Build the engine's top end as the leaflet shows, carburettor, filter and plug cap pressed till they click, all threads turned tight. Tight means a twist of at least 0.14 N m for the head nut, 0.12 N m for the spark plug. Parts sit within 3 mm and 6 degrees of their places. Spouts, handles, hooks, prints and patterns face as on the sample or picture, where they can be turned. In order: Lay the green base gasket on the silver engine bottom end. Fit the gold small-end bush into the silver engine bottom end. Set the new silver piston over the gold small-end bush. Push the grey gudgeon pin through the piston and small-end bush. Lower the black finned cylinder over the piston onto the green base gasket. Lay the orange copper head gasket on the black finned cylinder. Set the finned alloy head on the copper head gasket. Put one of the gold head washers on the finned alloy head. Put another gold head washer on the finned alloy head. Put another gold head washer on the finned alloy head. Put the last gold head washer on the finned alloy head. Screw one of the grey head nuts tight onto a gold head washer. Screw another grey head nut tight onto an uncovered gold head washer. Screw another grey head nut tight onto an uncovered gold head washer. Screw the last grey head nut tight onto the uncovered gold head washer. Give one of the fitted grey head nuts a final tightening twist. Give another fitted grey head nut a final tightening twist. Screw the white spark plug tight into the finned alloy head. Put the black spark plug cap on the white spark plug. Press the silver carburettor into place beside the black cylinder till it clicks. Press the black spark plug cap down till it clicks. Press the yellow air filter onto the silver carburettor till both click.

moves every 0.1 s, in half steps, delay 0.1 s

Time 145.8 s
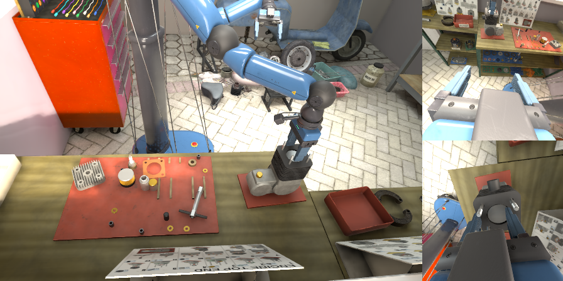C546 R581653386502600501517501402056e517587429 L574623527497554416400501504094e504623569

R498540484497500504489
R497530490
R499522496
R498512500
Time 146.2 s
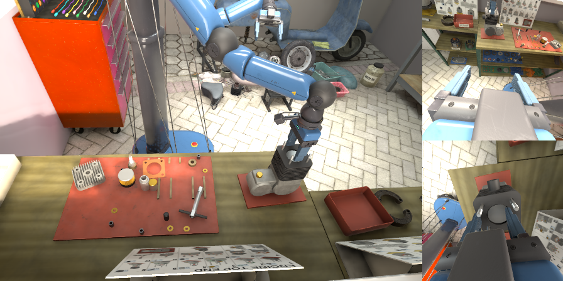C546 R581653386501600501517501401053e516588430 L575624526497554416400500504094e504623569

R498504498
R498496498
R498488498
R499484496
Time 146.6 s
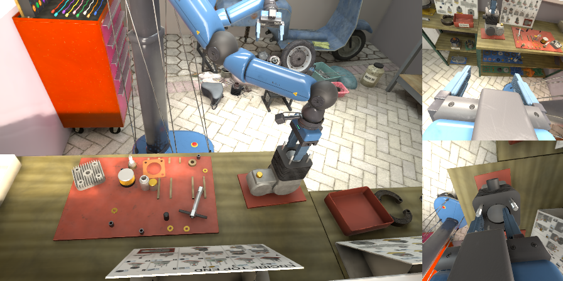C546 R581653386500600501517501401045e516590431 L576624525496554416400500504094e504623568

R498490498
R500496500
hold
hold
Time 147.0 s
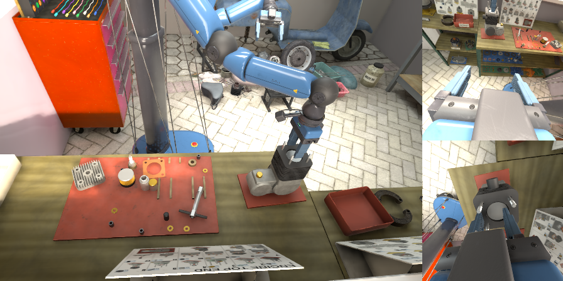C546 R581651385500600500517500401045e516590431 L575624525497554416400500504094e504623569

hold
hold
R498500500
hold
R498500500
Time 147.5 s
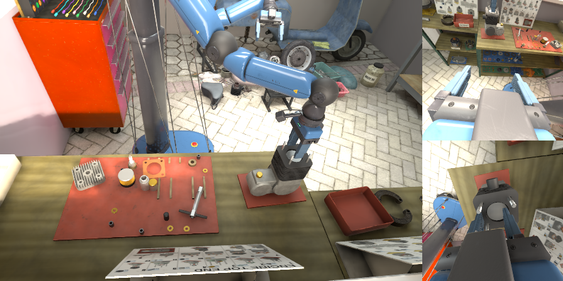C546 R581651385500600500517500402045e516590431 L575624525497554416400500504094e504623569

hold
hold
R501484494
R499464490
R488454484500504500500
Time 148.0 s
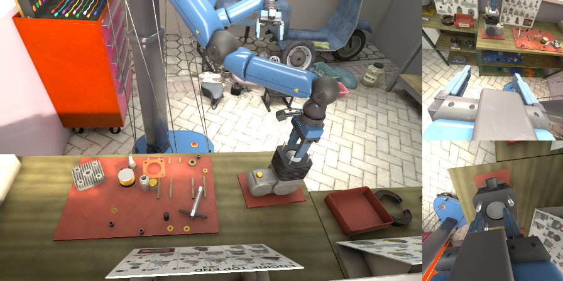C546 R581649384500600500517500402045e516590431 L575624525497554416400500504094e504623569

R470454482500508500540
R438470479502516500540
R410490477502524500540
R398512479502528500540
